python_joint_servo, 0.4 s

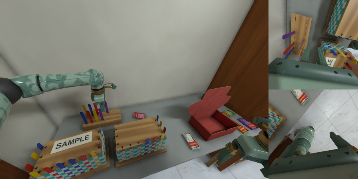R joints 116 68 -109 131 -117 102 -150, 357 -282 1038, 0 0 -100, 0 -100 0, 110. L joints 103 60 -103 102 123 -100 14, 473 333 1006, 0 0 -100, -85 -53 0, 22. Torso joints 352. Base. Camera 146 27 1409, 80 25 -55, 30 -95 0
right.servo_j([2.019, 1.189, -1.902, 2.293, -2.039, 1.783, -2.619])
right.gripper.move(0.110)
left.servo_j([1.806, 1.049, -1.793, 1.773, 2.149, -1.745, 0.242])
left.gripper.move(0.022)
torso.move(0.352)
base.move(0.000, 0.000, 0.000)

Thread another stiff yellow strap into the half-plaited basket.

right.servo_j([2.015, 1.188, -1.904, 2.290, -2.041, 1.780, -2.618])
left.servo_j([1.782, 1.143, -1.801, 1.612, 2.134, -1.728, -0.017])
torso.move(0.353)
